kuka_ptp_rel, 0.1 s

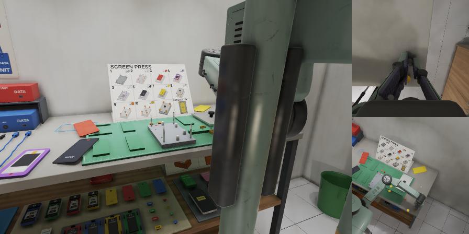R joints 8 104 92 89 76 88 82, 563 -443 28, 0 0 -100, 2 -100 0, 9. Torso joints 591. Base. Camera -59 284 284, 90 -33 -28, -34 -94 1

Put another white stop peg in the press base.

PTP_REL {A1 -1.37, A2 0.70, A3 -0.87, A4 1.32, A5 -0.66, A6 0.48, A7 -0.12}
GRIP(6.2)
